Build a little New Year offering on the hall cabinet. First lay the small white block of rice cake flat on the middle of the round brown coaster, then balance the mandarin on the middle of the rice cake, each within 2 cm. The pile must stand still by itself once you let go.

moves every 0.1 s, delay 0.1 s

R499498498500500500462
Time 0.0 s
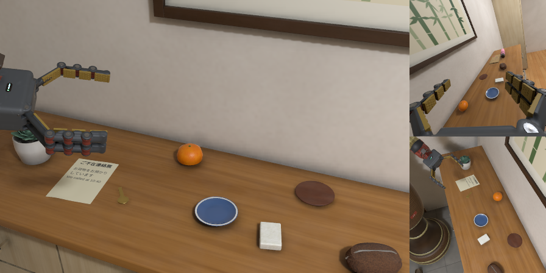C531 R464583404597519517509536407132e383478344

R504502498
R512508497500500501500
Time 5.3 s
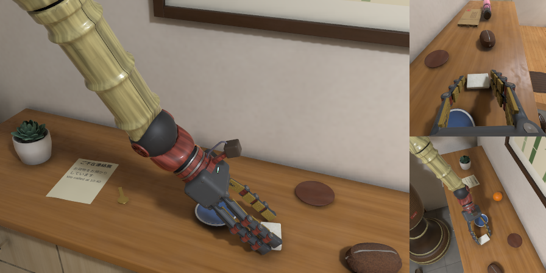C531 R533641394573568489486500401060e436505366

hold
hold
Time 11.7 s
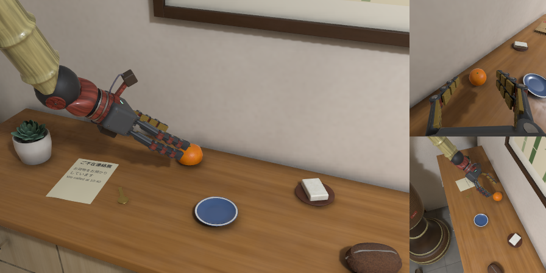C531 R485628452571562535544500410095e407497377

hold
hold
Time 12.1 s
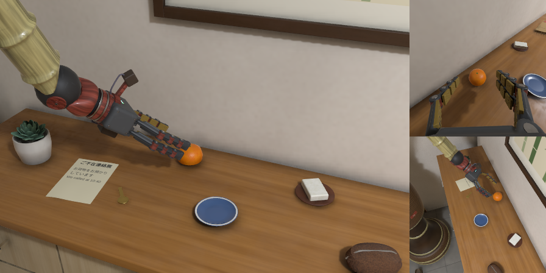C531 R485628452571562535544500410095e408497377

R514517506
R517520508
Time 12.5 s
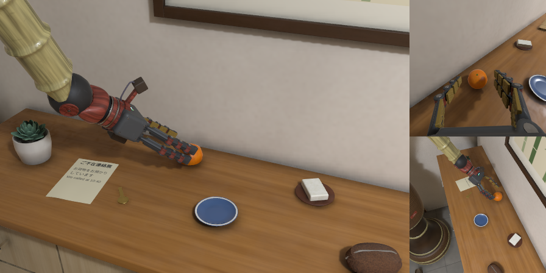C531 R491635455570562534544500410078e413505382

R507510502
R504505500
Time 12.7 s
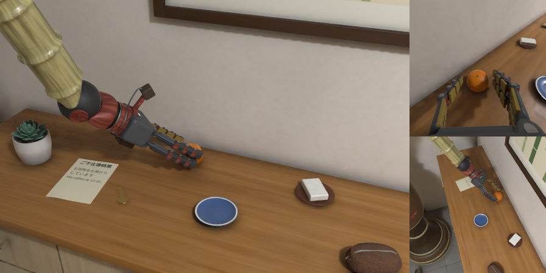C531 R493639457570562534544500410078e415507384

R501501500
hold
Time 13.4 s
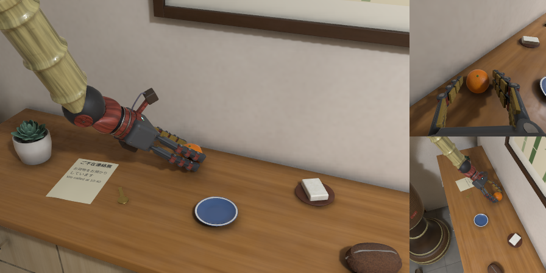C531 R494640457571562535544500410078e415508384

hold
hold
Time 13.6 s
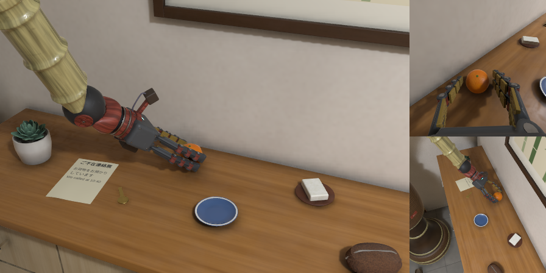C531 R494640457571562535544500410077e415508384

hold
hold
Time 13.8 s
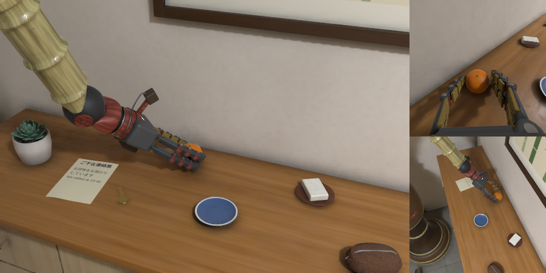C531 R494640457571562535544500410063e415508384

hold
R499498499500500500497
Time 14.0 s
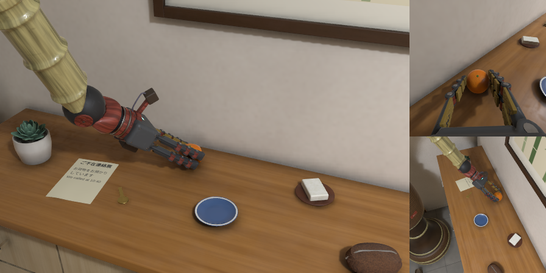C531 R494640457571562535544500410056e415508384

hold
hold
R500498498500500500496
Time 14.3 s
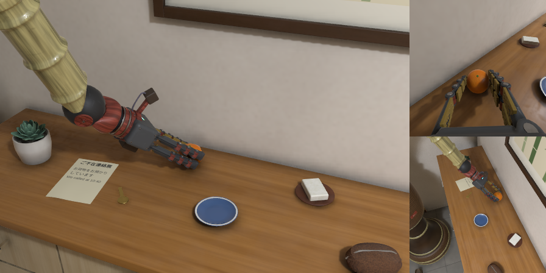C531 R494640457570562534544500410056e415508384

R500498498500500500508
hold
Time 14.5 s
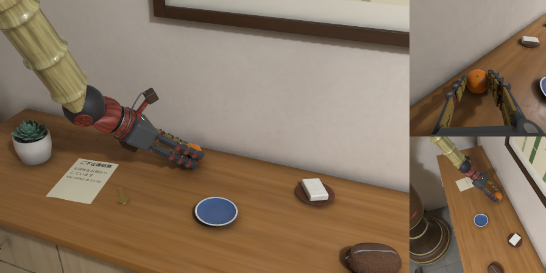C531 R494640457570562534544500410055e415508384

R499498498500500500490
R499498498500500500510
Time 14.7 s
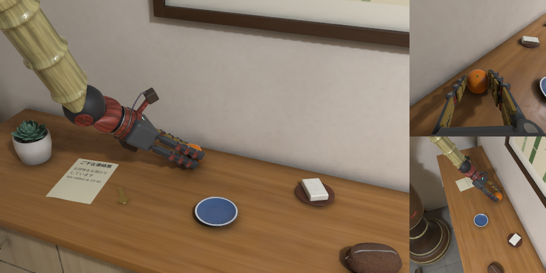C531 R494640457570562534544500410055e415508384

hold
R499498499500500500490
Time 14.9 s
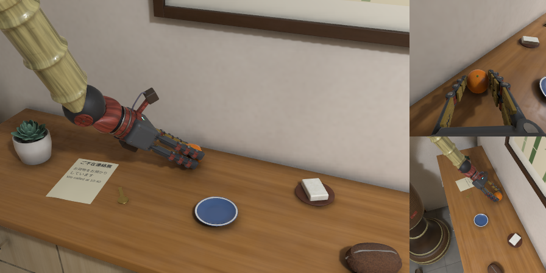C531 R494640457570562534544500410055e415508384

R499498499500500500490
R500498499500500500497
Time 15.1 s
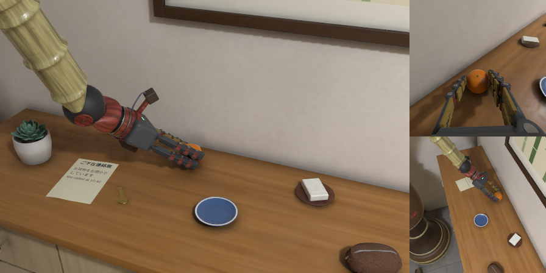C531 R494640457570562534544500410062e415508384

R500498498
hold
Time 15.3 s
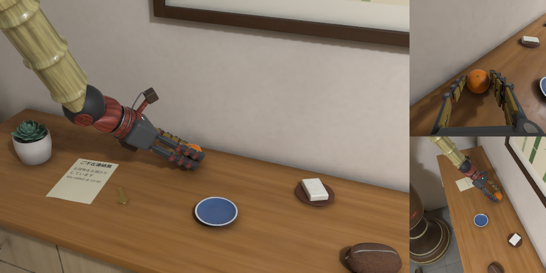C531 R494640457570562534544500410059e415508384

hold
R499498498501500500497
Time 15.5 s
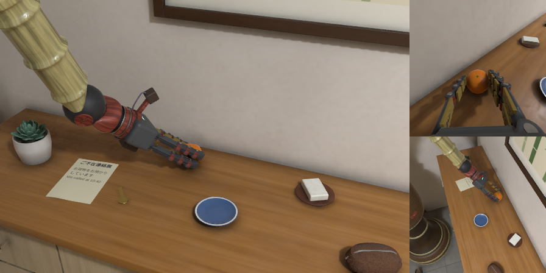C531 R494640457570562534544500410056e415508384

hold
R499498498500500500496
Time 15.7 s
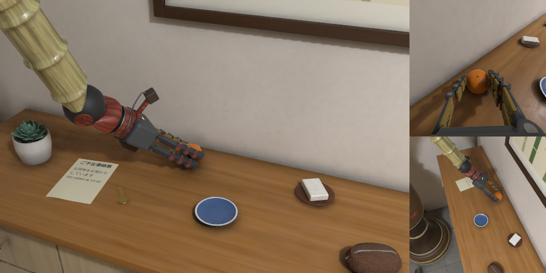C531 R494640457570562535544500410056e415508384

R500498499500500500508
hold
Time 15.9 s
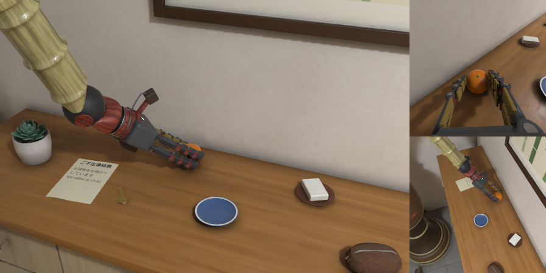C531 R494640457570562534544500410056e415508384

R500492498
R502482497
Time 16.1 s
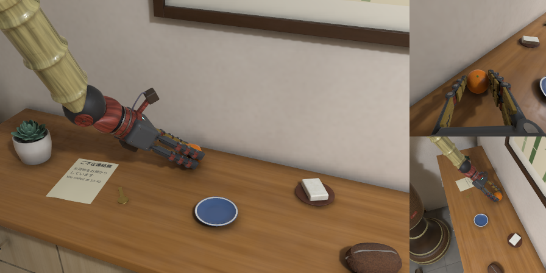C531 R494640457570562535544500410055e415508384

R508468493500500500490
R517457487500502500510
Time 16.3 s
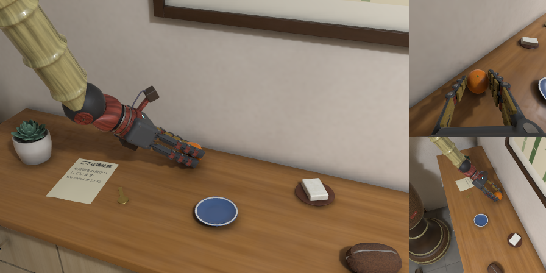C531 R495636457570562535544500410055e414504381

R528459480500504500490
R539469473500507500490
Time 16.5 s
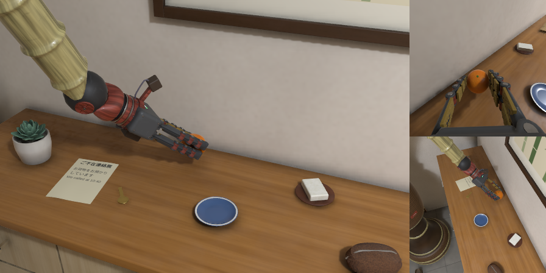C531 R499627454571562534543500410055e414499376

R547484469500508500490
R551492468500509500500
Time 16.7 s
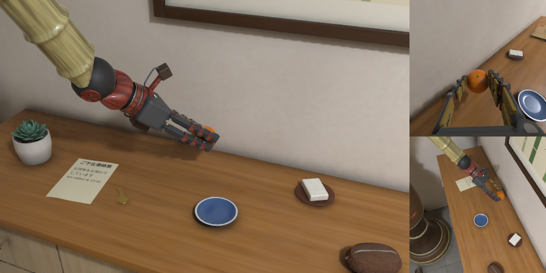C531 R507623448572562530538500408055e418497373

R551497467500510499510
R549500466500510499500
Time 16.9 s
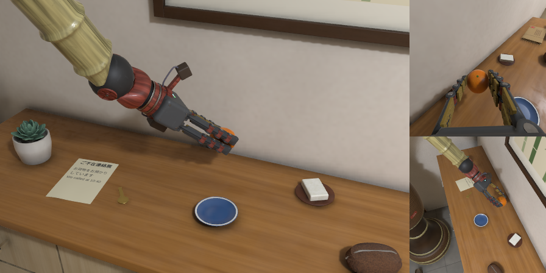C531 R518622442574563526533500405055e423498371

R548501466500509499500
R547503467500508499491
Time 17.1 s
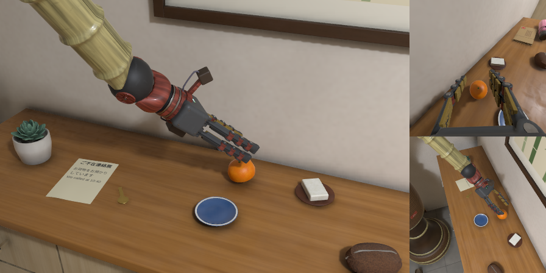C531 R528622435575562521526500403065e427500370

R542504471500507499500
R533505477500505500500
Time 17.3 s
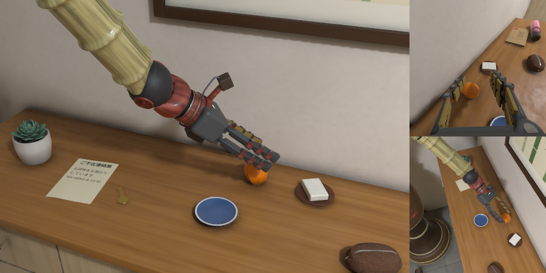C531 R537623429577562517521500402065e432503369

R520503485
R508500492
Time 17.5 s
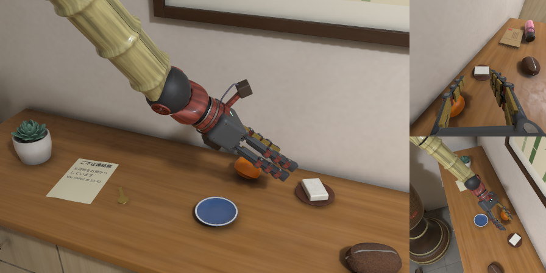C531 R544625425577562514518500402061e435504368

R500499497
hold
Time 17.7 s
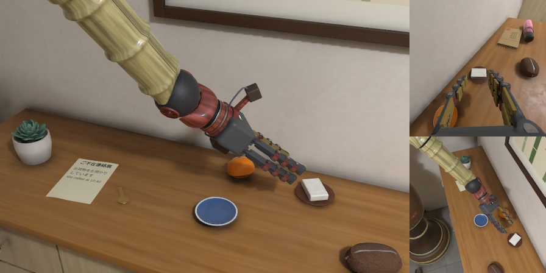C531 R545625424577562514518500402055e435504368

hold
hold
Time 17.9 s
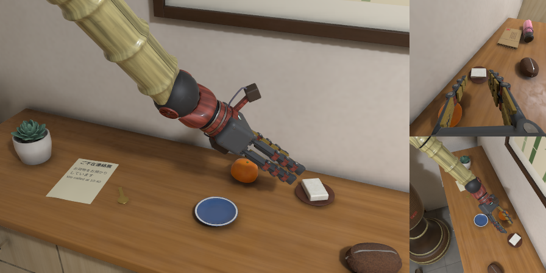C531 R545625424577562514518500402055e435504368

hold
hold
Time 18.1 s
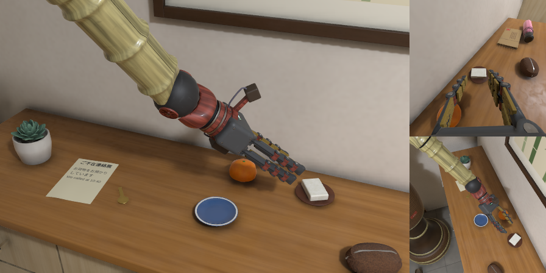C531 R545625424577562514518500402055e436504368

R499498498
hold
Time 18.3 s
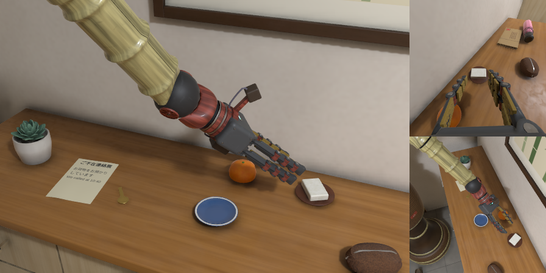C531 R545625424577562514518500402055e435504368

hold
R489498503500500500540
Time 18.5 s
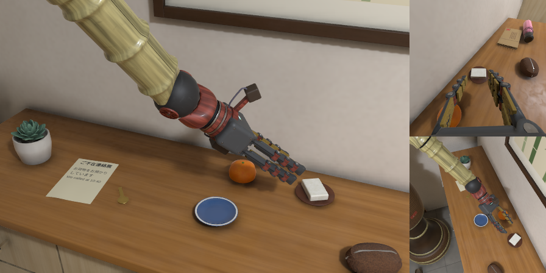C531 R545625424577562514518500402055e435504368

R477498508
R462499515
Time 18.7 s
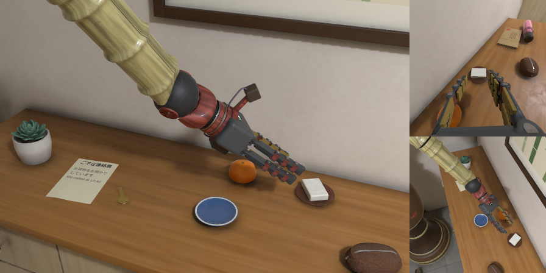C531 R543625425577562514518500402055e433503369

R454500520500500499500
R449502522
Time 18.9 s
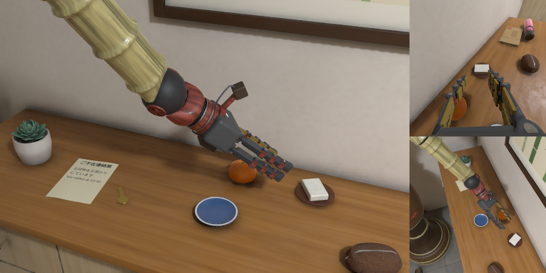C531 R535625429577562514518500402055e429502371

R451504521
R460504517
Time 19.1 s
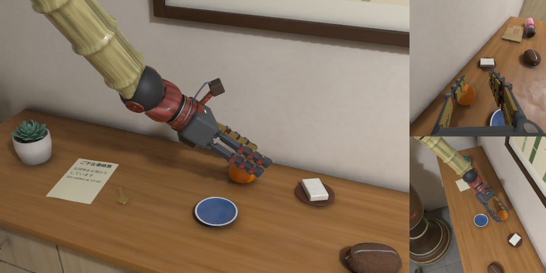C531 R524626434578561514518500402068e424501374

R470504512
R484502505
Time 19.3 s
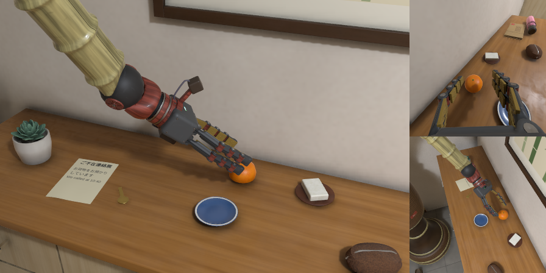C531 R517627437578561514518500402085e421502376

hold
R500498498
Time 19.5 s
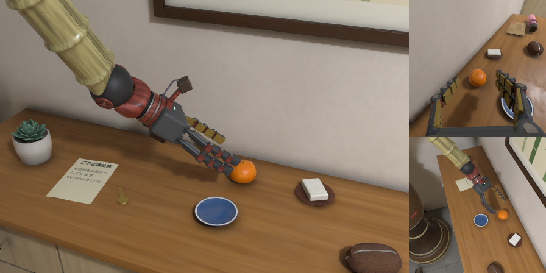C531 R514628438578561514518500402095e420502377

hold
hold
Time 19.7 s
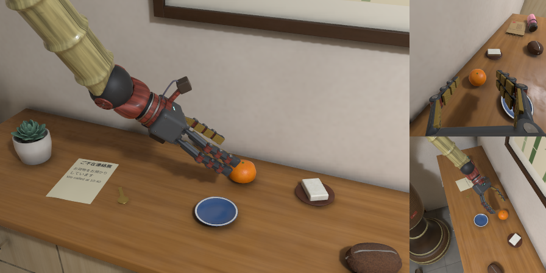C531 R514628438577562514518500402095e420501377

hold
R504503500500499500484
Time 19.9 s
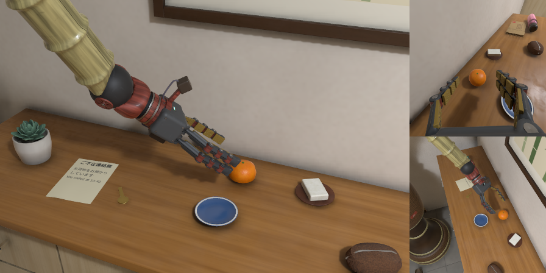C531 R514628438577562514518500402095e420501377

R509509501
R516517502
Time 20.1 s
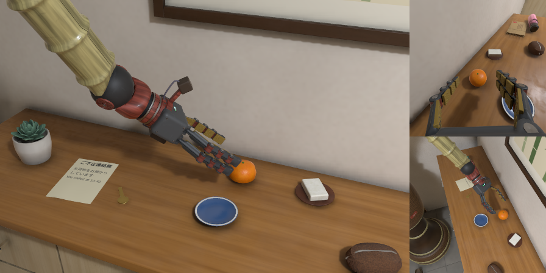C531 R516629439577562515519500402095e422503378

R519521503
R517521502
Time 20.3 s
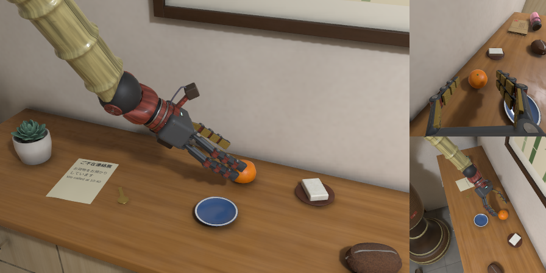C531 R520634440577562514519499402092e425507380

R512517501
R507510500
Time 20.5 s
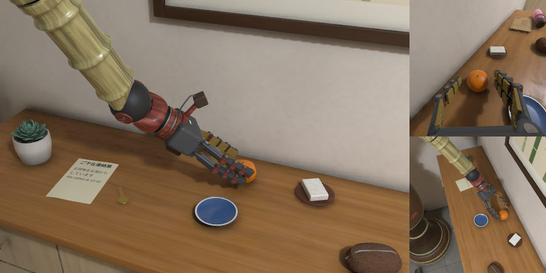C531 R523638440577562514519499402079e428511381

R504505499
R502501499
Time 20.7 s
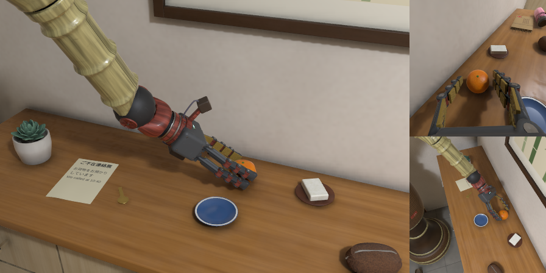C531 R524640440577562514519500402079e429512382

hold
hold
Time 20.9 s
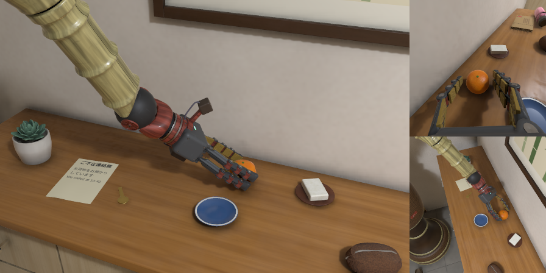C531 R524640441577562515519500402079e429513382

hold
R499499499501500500475
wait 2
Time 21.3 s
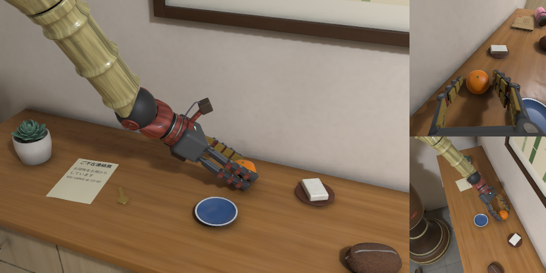C531 R524640441577562515519500402079e429513382

hold
hold
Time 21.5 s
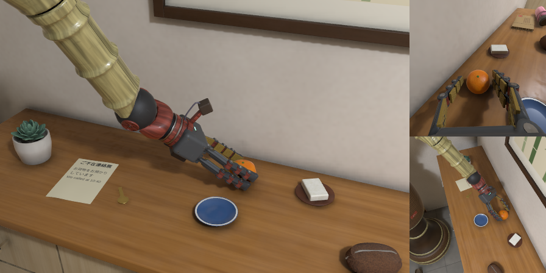C531 R524640441577562515519500402070e429513382

R499498498
hold
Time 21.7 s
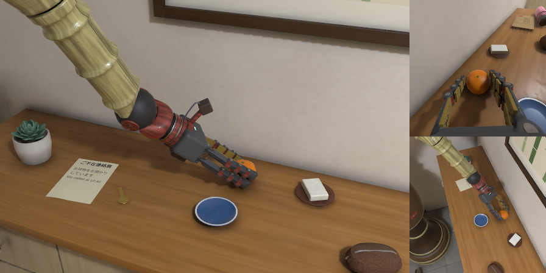C531 R524640441577562515519500402059e429513382

hold
hold
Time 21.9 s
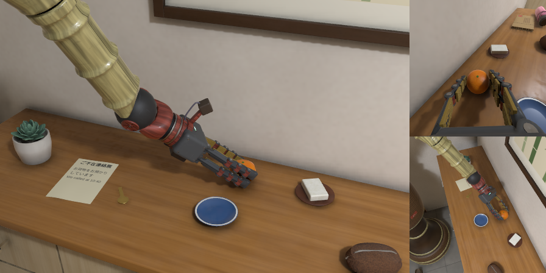C531 R524640441577562515519500402057e429513382

hold
R502487496500500500496
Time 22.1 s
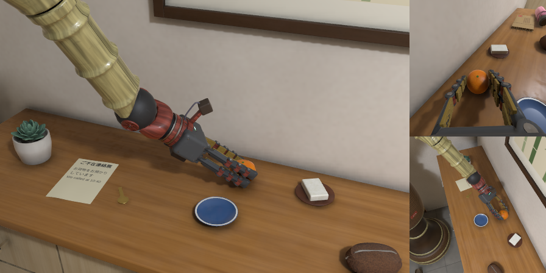C531 R524640441577562515519500402057e429513382

R506475493
R516463486
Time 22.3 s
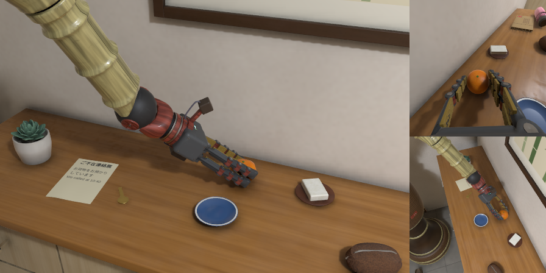C531 R525636440577562515519500402057e428510380

R525463478
R536471470500501500500
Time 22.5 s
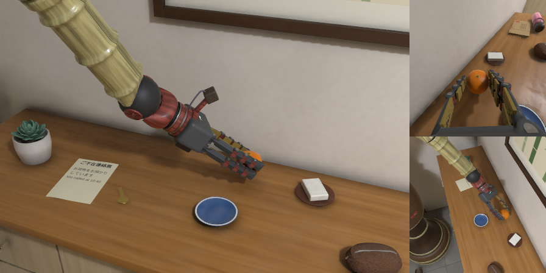C531 R530629436577562515519500402056e429506375

R540484467
R536493471
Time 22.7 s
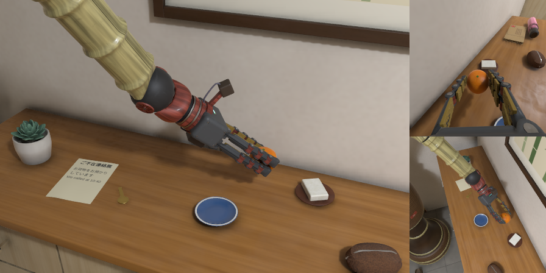C531 R538626429577562515518500402056e432504371

R526496478
R512497488
